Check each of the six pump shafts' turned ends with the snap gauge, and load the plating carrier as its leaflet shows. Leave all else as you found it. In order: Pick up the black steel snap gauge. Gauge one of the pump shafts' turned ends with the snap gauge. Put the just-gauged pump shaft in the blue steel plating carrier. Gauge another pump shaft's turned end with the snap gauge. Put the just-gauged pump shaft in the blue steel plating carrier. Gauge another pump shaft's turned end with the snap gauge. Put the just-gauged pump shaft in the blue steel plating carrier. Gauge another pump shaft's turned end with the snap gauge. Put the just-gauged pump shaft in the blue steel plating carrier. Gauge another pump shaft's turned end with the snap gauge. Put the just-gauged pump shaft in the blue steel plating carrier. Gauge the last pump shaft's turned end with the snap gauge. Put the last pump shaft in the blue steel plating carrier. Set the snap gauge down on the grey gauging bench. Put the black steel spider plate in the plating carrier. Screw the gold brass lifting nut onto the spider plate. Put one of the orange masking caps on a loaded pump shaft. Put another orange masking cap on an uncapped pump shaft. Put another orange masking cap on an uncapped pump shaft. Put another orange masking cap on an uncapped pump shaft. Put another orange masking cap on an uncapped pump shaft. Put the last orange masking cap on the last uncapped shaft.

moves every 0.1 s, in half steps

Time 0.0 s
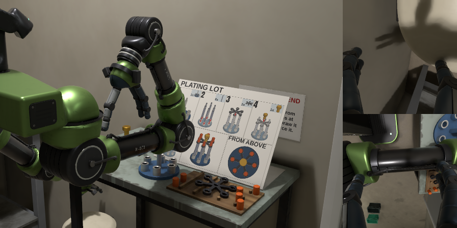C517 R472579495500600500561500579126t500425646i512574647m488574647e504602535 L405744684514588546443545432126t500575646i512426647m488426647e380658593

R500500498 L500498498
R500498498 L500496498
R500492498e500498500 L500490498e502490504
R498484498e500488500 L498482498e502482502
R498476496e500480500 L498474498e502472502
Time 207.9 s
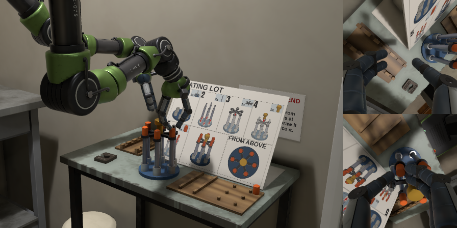C517 R504596541495600498408495461019t500481645i512518647m488518647e445554463 L485598598529594482504480402044t500531645i512470647m488470647e404530570

R539476477500504500500m500501500
R570486461500512500500t500499500
R604498442500524498500
R631512429500534498500
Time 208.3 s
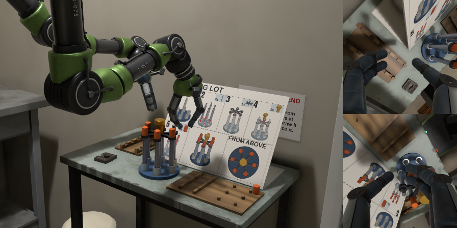C517 R515594535495600499405495468021t500480645i512519647m488519647e446554464 L484598598529594482504480402044t500531645i512470647m488470647e404530570

R645526422500542496500
R649542418498546496500
R647556420498548494500
R645568422498548494500
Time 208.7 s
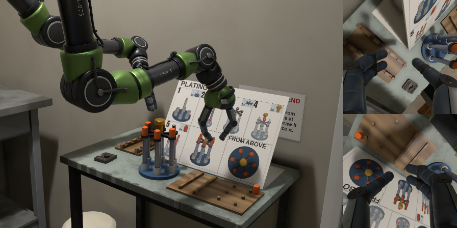C517 R538601523496600499400496491021t500480645i512519647m488519647e453553469 L485598598529594482504480402044t500531645i512470647m488470647e404530570

R637582425500550494500
R629590429500550494500
R610592438500550494500
R592586450498548494500
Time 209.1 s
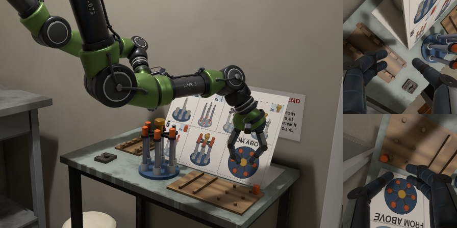C517 R558614513498600500402498518021t500480645i512519647m488519647e465551474 L485598598529594482504480402044t500531645i512470647m488470647e404530570

R565572463498538494500
R543554476498528496500
R523532487500516496500
hold
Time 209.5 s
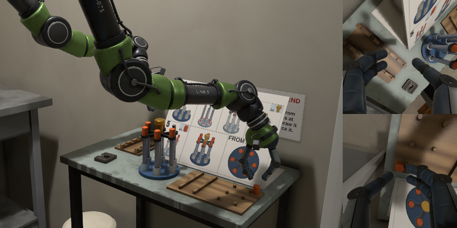C517 R566623509499600500405499532021t500480645i512519647m488519647e473548477 L485598598529594482504480402044t500531645i512470647m488470647e404530570

R502504496500504498500
hold
hold
hold
R498510502
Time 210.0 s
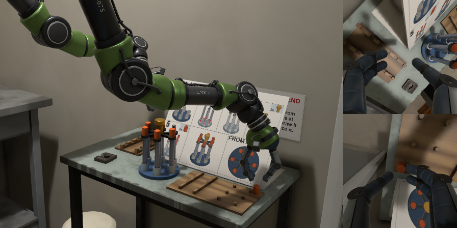C517 R566623509500600500406500534021t500480645i512519647m488519647e474548477 L485598598529594482504480402044t500531645i512470647m488470647e404530570

R496520502
R496530502
R496532502
R498532502
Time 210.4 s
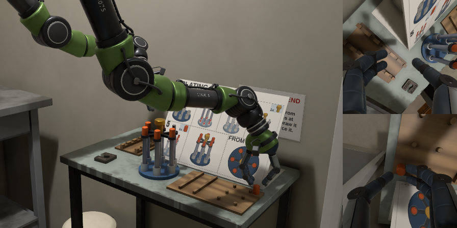C517 R566628509500600500406500534021t500480645i512519647m488519647e475547478 L485598598529594482504480402044t500531645i512470647m488470647e404530570

R498528500t500504500i500496500m500496500
R498522500i500495500m500495500
Rt500504500i500495500
Rt500503499i500497499m500497499
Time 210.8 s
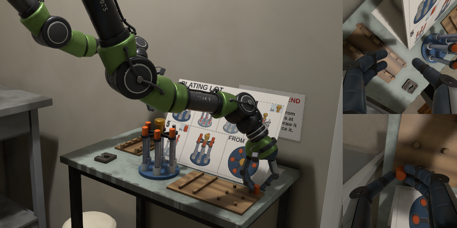C517 R566632509500600500406500533014t500484645i512515647m488515647e476547478 L485598598529594482504480402044t500531645i512470647m488470647e404530570

Rt500510496i500492497m500492497
R496500500t500502499i500498499m500498499
Rt500505499i500495499m500495499
Rt500509496i500491496m500492497
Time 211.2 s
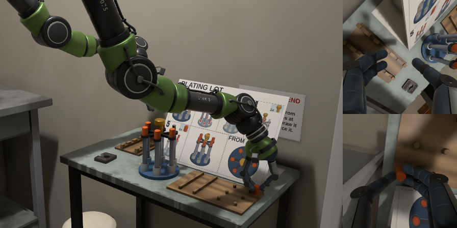C517 R566632509500600500406500533010t500486644i512513646m488513646e476547478 L485598598529594482504480402044t500531645i512470647m488470647e404530570

Rt500513495i500489496m500490497
R498496500t500511496i500491497m500492497
R498486498t500509496m500493497
R496472500t500508497m500494498
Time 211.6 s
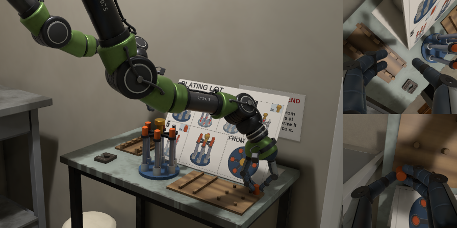C517 R566632509500600500406500533007t500487644i512513646m488511646e476547478 L485598598529594482504480402044t500531645i512470647m488470647e404530570

R490464508t500507497i500492497m500495498
R479458521t500506498i500493497
R458444544m500495498
R435428566t500506498
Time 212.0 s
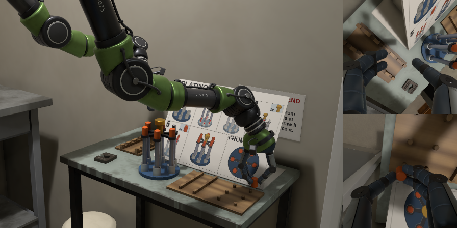C517 R564626512500600500406500533008t500487644i512512646m488512646e473548478 L485598598529594482504480402044t500531645i512470647m488470647e404530570

R413414583500506500500t500506498i500494498m500496498
R396408592500510500500
R384410596500516500500m500496499
R376414595500518500500
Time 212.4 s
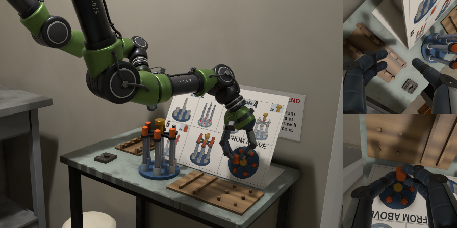C517 R550613525501600500407501537008t500486644i512513646m488512646e465550478 L485598598529594482504480402044t500531645i512470647m488470647e404530570

R370420593500520502500
R364424591500522502500
R358430589500522502500t500505498
R357438585500524502500i500495498m500496498
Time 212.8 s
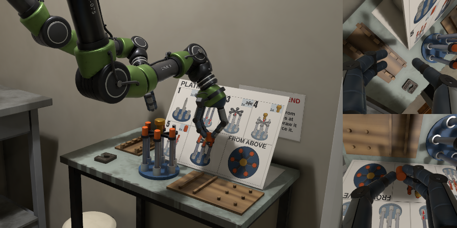C517 R530601540501600500412501547008t500486644i512513646m488512646e459551481 L485598598529594482504480402044t500531645i512470647m488470647e404530570

R365448577500524502500t500504499m500497499
R379458565500522502500
R404472548500518502500
R429484533500514502500t500505498
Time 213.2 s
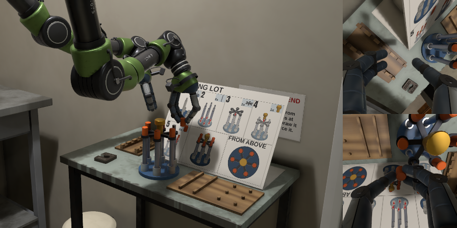C517 R511594551501600500418501557009t500486645i512513646m488512646e456550484 L485598599529594482504480402044t500531645i512470647m488470647e404530570

R457492518500510502500
Ri500496499
Rt500504499
Ri500495499
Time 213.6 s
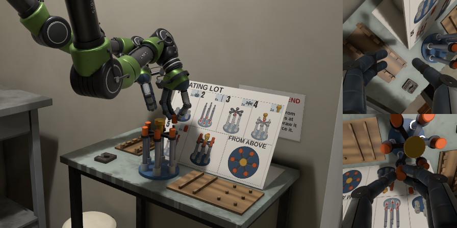C517 R505593553500600500420500561009t500486644i512513646m488512646e455550486 L485598599529594482504480402044t500531645i512470647m488470647e404530570

R498498500i500495498
hold
R498498498500500502500t500502499i500497499m500498499
R500504498502500506500m500499499
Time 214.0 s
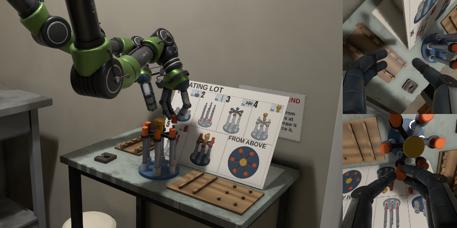C517 R505593553500600500421500561009t500486645i512513646m488512646e455550486 L485598599529594482504480402044t500531645i512470647m488470647e404530570

R500510496506500508500i500498499
R500520498t500503499i500497499
R500526496504500504500t500505498i500495498m500497499
R498532498t500507498i500494498m500495499
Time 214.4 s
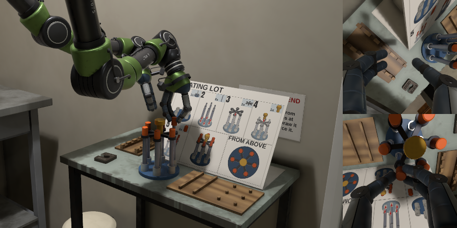C517 R505595553496600502421496561009t500486645i512513646m488512646e456550485 L485598599529594482504480402044t500531645i512470647m488470647e404530570

R500534498i500493498
R498526498
R498516498i500494498
Rt500504499i500496498m500497499
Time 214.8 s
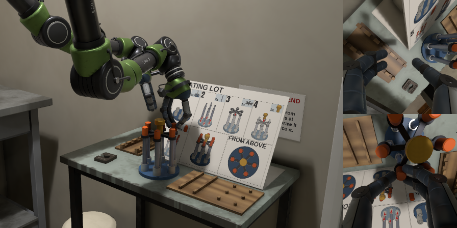C517 R506600553496600502421495561008t500486645i512513647m488512646e456550485 L485598599529594482504480402044t500531645i512470647m488470647e404530570

Rt500502499m500498499
Rt500501500i500497499m500499500
Rt500501500i500498500m500500499
hold
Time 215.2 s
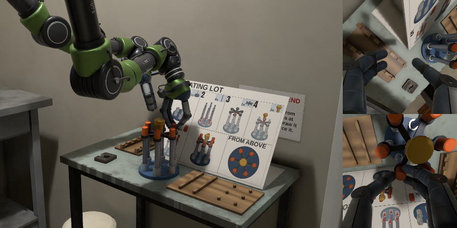C517 R506600553496600502421495561010t500485645i512513647m488512646e455550485 L485598598529594482504480402044t500531645i512470647m488470647e404530570

Rm500501500
Rt500501499i500499499
R500500498
Rm500499500
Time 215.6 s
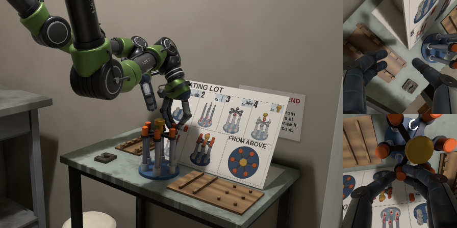C517 R506600553496600502421495561011t500485645i512513647m488513646e455550485 L485598599529594482504480402044t500531645i512470647m488470647e404530570

Rt500502499i500497499m500498499
Rt500505499i500495499m500496499
R498498498t500506498i500494498m500495499
Ri500494498
Rt500504499m500497499
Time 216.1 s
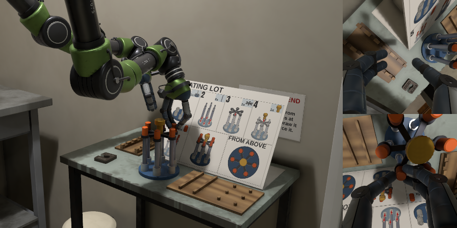C517 R506600553496600502421495561009t500486645i512513646m488512646e456550485 L485598599529594482504480402044t500531645i512470647m488470647e404530570

Rt500502499i500497499m500498499
R498496498t500499500i500500501m500500499
Rt500499500i500502500m500502500
Rt500497500i500503500m500503500
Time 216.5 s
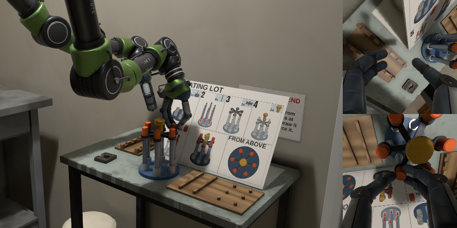C517 R506600553496600502421495561012t500485645i512514647m488513646e455550485 L485598599529594482504480402044t500531645i512470647m488470647e404530570

R498488498t500496500i500504499m500504500
R498474498
R500464498500498500500t500499500i500503500m500503500
R502462500502498500500t500499500
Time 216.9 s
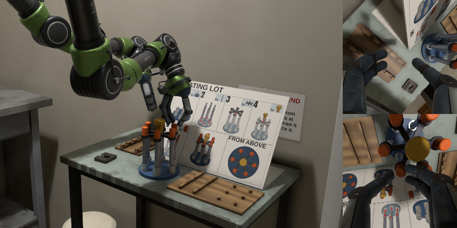C517 R506597553496600502420495560019t500481645i512518646m488517646e456550485 L485598598529594482504480402044t500531645i512470647m488470647e404530570

R508462498504496500500t500496500i500505500m500505500
R518458499508492498500i500504500
R528452497512488498500t500494500i500506500m500507500
R534444497516486499500
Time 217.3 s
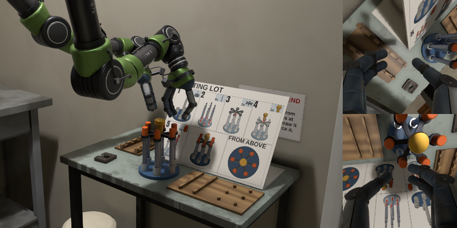C517 R509590553496600506418493557029t500476645i512523646m488523646e456550484 L485598599529594482504480402044t500531645i512470647m488470647e404530570

R536440495516486499500t500494500i500506500m500506500
R536440495516486499500
R532446497514486499500t500496500i500504500m500504500
R526454499512488498500
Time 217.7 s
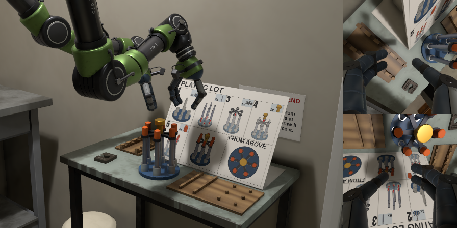C517 R514581553495599514414489549040t500471645i512528647m488528646e457550483 L485598598529594482504480402044t500531645i512470647m488470647e404530570

R518466499510492498500
hold
hold
hold
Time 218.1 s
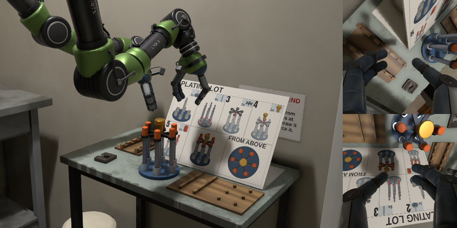C517 R516578553495598518413487547041t500470645i512529647m488529646e458550483 L485598599529594482504480402044t500531645i512470647m488470647e404530570

hold
R498498498
hold
hold
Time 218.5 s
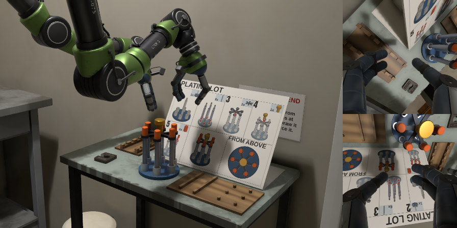C517 R516578553496598518413487547041t500470645i512529647m488529646e458550483 L485598598529594482504480402044t500531645i512470647m488470647e404530570

hold
hold
